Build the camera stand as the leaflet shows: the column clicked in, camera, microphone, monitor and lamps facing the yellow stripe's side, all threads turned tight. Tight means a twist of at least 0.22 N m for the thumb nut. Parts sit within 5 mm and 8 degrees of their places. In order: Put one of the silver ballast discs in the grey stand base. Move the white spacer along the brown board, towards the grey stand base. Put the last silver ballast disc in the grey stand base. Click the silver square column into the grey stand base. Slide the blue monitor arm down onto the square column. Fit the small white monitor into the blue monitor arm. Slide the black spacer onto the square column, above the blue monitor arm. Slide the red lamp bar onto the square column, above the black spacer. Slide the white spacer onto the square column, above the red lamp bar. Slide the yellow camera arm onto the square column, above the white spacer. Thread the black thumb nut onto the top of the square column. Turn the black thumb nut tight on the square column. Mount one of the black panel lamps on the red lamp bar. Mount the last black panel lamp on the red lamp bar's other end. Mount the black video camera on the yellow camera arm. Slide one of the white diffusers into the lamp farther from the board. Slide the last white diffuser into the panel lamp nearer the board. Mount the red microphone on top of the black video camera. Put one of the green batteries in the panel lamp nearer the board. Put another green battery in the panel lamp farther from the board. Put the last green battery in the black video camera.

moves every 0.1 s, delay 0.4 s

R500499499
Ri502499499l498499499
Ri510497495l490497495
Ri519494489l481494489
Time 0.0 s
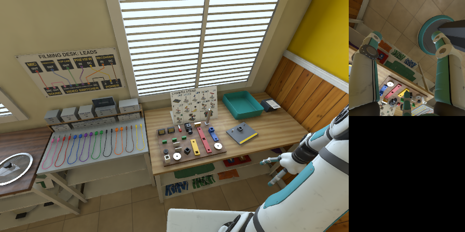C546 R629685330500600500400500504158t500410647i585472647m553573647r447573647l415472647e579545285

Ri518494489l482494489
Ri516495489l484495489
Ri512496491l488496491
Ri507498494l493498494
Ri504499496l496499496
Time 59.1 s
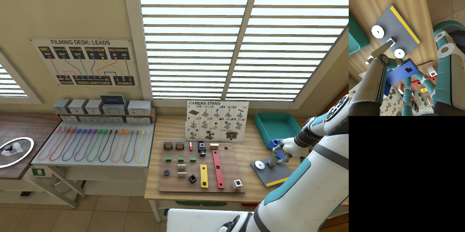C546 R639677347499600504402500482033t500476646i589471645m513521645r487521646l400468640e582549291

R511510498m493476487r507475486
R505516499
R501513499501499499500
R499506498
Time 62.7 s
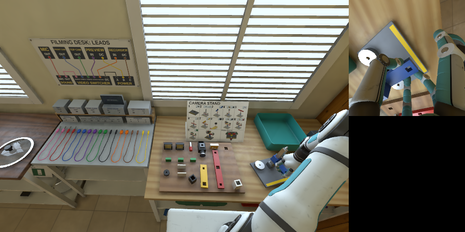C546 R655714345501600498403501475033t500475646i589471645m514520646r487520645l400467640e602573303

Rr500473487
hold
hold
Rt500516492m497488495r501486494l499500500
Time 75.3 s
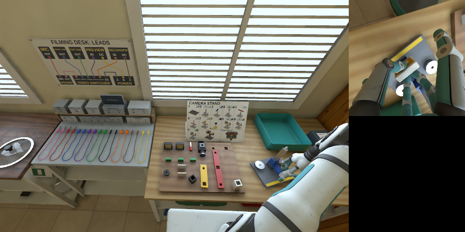C546 R657711343473596495472497596014t500485645i589471645m508513645r492512645l402469641e611585302

hold
Rm500501500r499501500
R499497499t500500499m500501499l501500501
R499492499t500498499m502502499r498502499l500500501
R499486499t500496499m503503499r497503499l501500501
R499482499m503503500
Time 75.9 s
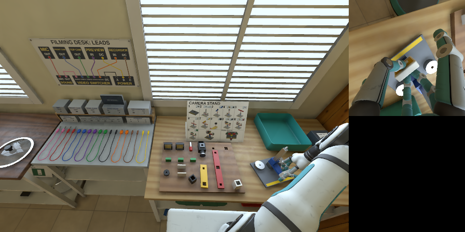C546 R657711343473596495472497596018t500482646i589471645m509514646r491514646l402469641e611584302

R499482499t500498501i508498496m502502501r498503501l495498497
R499488499t500498501i513496492m502502501r498502501l490497492
Rt500498501i513496492m502501501l492497494
Ri513496491m501501501r499501501l489496491
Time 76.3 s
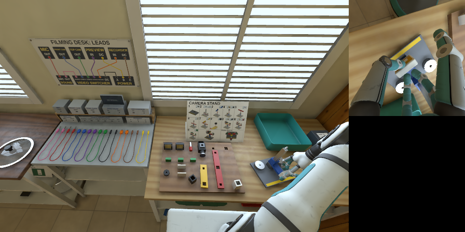C546 R657707343473596495472497596023t500480645i589471645m511516645r489516645l402469641e610582301

Ri511497492m501501501r499501501
Ri509497493
Ri507498495l496499496
R498498499
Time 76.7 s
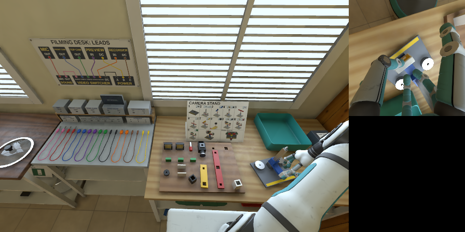C546 R657703343473596495472497596029t500478646i599468639m513518646r487518646l397467638e609580300

hold
R498499499l496499497
Ri502499498l498499498
Ri502499498l497499497
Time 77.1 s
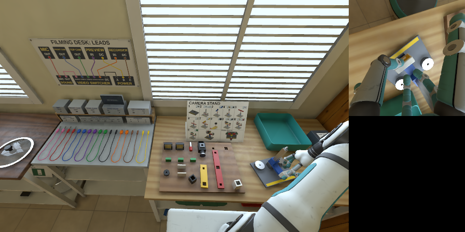C546 R657703343473596495472497596031t500477646i612464630m514519646r486519647l389464631e609580300

hold
R496495498500499500500t500496500m502503500r498503500
R491488495500498500500t500492500m504506500r495506500
R480486490501496499500t500490500m506508500r494508500
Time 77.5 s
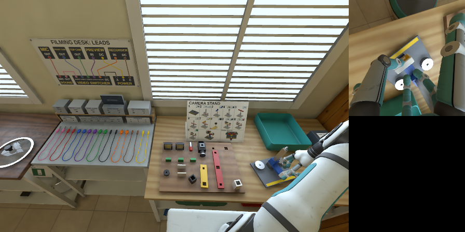C546 R657703343473596495472497596031t500477646i612464630m514519647r486519647l388464630e609579300

R467490483502493498500
R454494479503489497500
R445498479503486497500
R440500483503483497500
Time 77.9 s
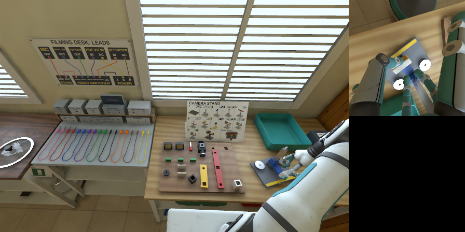C546 R654700342473596494470497595040t500471646i613463629m516522646r484522647l387463629e607577300

R438501490503480498500
R436501495503478498500
R436501499503476498500
R437500502503475498500
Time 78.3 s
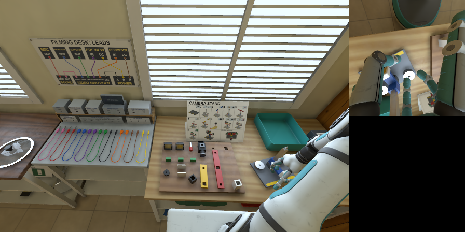C546 R634699334479598494453495588051t500466646i613463629m520527647r480527647l387463629e597562296

R437501504503475498500
R437501504503476498500
R437501504503475498500
R438501504503473499500
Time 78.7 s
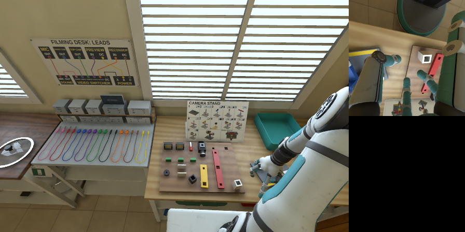C546 R606700333485599493425494566052t500466646i613463629m520527647r480527647l387463629e582552296

R438501505504472499500
R438501505504470499500
R438501504504469500500
R438502504504470500500
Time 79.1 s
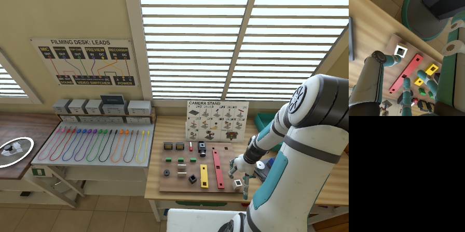C546 R579700335492599492406495532052t500466646i613463629m520527647r480527647l387463629e567547298

R438503505504470500500
R442507505503472500500
R450512504503476500500
R464516503502482500500
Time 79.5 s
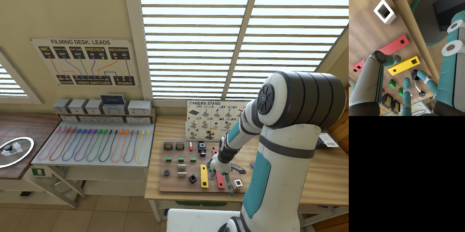C546 R551701337498600495401497487052t500466646i613463629m520527647r480527647l387463629e552545300

R480518502501490501500
R493515501501496501500
hold
hold
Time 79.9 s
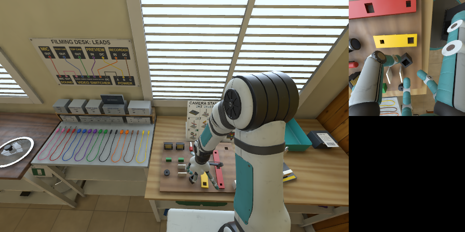C546 R528705339501600499414500449052t500466646i613463629m520527647r480527647l387463629e537547303

R501499499
hold
hold
hold
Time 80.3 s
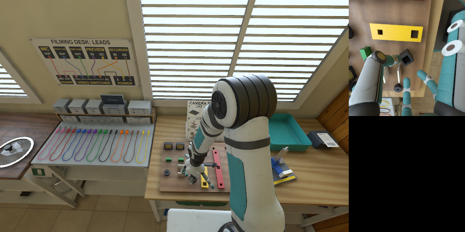C546 R524710339500600500417500444052t500466646i613463629m520527647r480527647l387463629e532551308

R502500500
hold
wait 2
R501506499
R502514499
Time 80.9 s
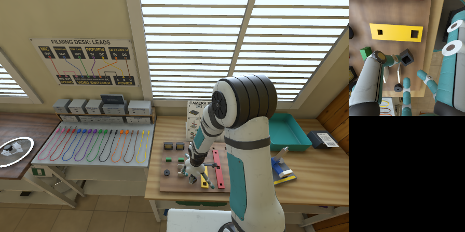C546 R524710340500600500417500444052t500466646i613463629m520527647r480527647l387463629e533551308

R502519499
R501521499
R501517499
R501511499
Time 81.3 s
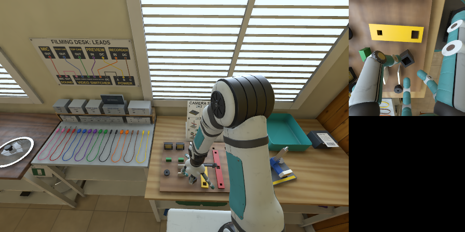C546 R525713340500600500417500444052t500466646i613463629m520527647r480527647l387463629e532552309

R501505499
hold
hold
Rt500501500m499499500r501498500
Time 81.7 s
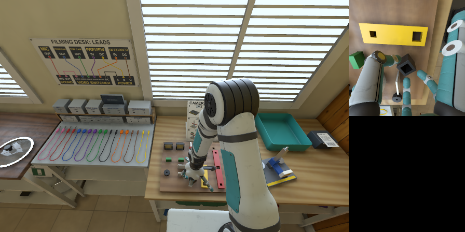C546 R525721340500600500417500444052t500466646i613463629m520527647r480527647l387463629e531559316

Rt500504500m497496500r503496500
Rt500508500m495493500r505493500
Rt500510501m494491500r506491500
Rt500506501m497496500r501498500
Rt500507497i498501501m495494497r505494497l502501502
Rt500518489i496501504m490486491r511486491l505502505
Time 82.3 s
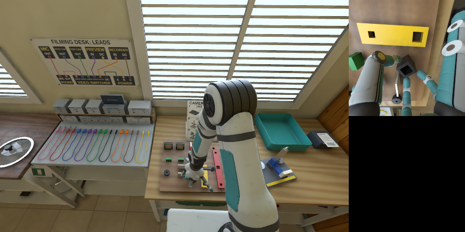C546 R525722340500600500417500444049t500467646i613463629m519526647r481526647l387463629e531560317

Rt500527481i494502505m485478484r516478484l506502505
R501498499t500527481i494502505m485478484r515478484l506502505
R502489499500501500500t500527482i492503506m485477484r514477484l506502505
R504478500500502500500i495502504m486477485r513477485l506502505
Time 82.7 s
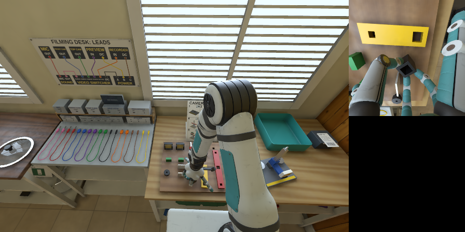C546 R525722340500600500417500444036t500474647i612463629m515521647r485521647l387463629e530560317

R514471501500507500500i498501501l506502505
R526469503500513500500l506502504
R541471507500521501500
R552475510499527500500
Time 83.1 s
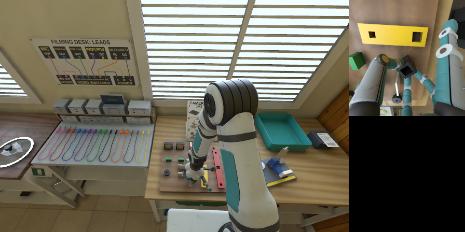C546 R525720340500600500417500444031t500477645i602467638m513520645r488520645l394466635e531558316

R557477511499530500500t500527483i503499498m487476485r512476485l504501502
R558477511500530499500l505501503
R558476510500529499500
R559476510500528499500l504501502
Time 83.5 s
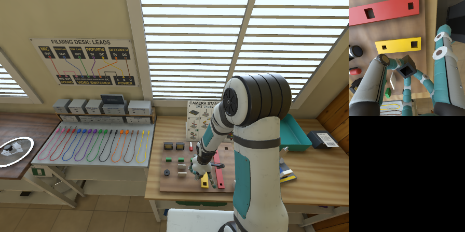C546 R533709341500600500410500457031t500477645i597469642m513520645r487520645l400468640e540549307

R559476511500527499500
R559476511500526499500
R558476510500526499500m488476485l502501501
R558477511500525499500
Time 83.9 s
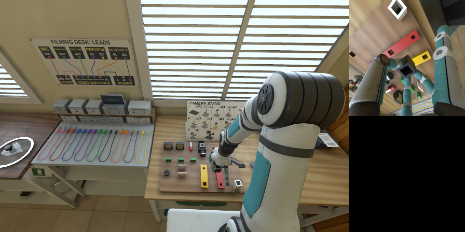C546 R560697347499600500400499506031t500476645i596469642m513520646r487520645l405469643e553545299

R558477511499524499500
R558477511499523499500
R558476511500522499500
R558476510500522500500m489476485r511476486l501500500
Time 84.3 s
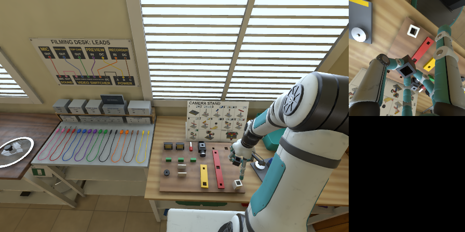C546 R586687352499600500411499545031t500476645i597469642m513520646r487519645l408470644e562543294

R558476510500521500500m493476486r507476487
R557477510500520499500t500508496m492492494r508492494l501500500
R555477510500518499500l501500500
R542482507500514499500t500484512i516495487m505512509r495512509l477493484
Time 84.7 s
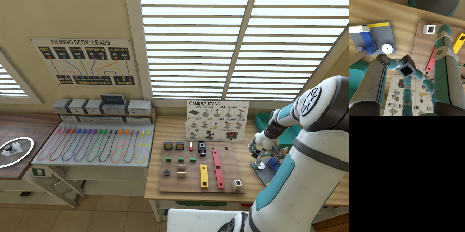C546 R608678356500600500429500570031t500476645i597469642m513520646r487519645l409471645e570545294

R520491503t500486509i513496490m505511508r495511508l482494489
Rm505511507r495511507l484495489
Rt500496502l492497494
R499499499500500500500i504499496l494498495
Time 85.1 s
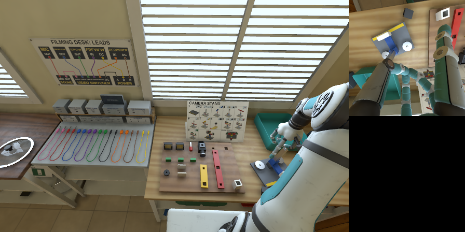C546 R636667361499600499457500590000t500495637i597469642m506504639r494505639l411471645e580551296

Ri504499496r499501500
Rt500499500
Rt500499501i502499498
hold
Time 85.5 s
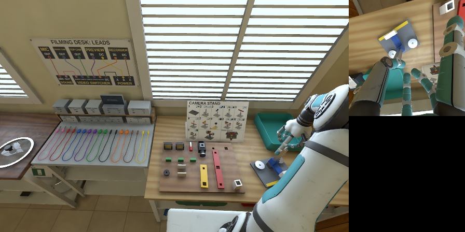C546 R642665362500600499462500593022t500481646i609465633m511515646r489515646l391465633e582552296

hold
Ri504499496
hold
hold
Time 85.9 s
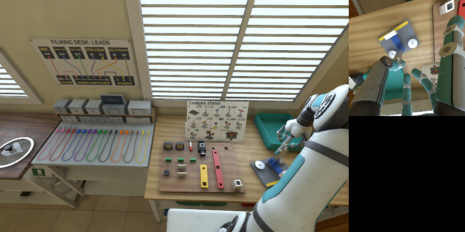C546 R642665362500600499463500593024t500480646i609465633m512516647r488516647l388464630e582552297

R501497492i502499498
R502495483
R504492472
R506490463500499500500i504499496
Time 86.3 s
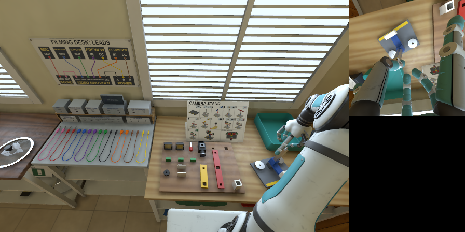C546 R642665362500600499462500593024t500480647i609465632m512516647r488516647l389464631e582552297

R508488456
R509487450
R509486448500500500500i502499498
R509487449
